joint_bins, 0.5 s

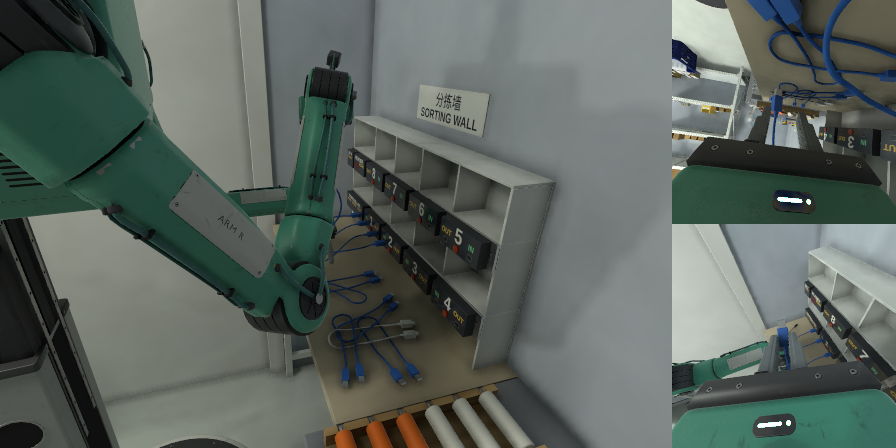R joints 33 -4 -42 113 42 -73 -10, 502 194 464, 26 87 -42, 96 -28 0, 15. L joints 6 17 -5 85 73 -91 89, 492 183 102, -7 -82 -57, 100 -8 -1, 38. Torso joints 861. Base. Camera 216 -633 605, 33 85 -42, 93 -36 1

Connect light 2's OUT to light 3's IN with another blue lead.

128 128 128 128 128 128 128 0 134 128 124 120 132 121 120 88 128 128 128 128
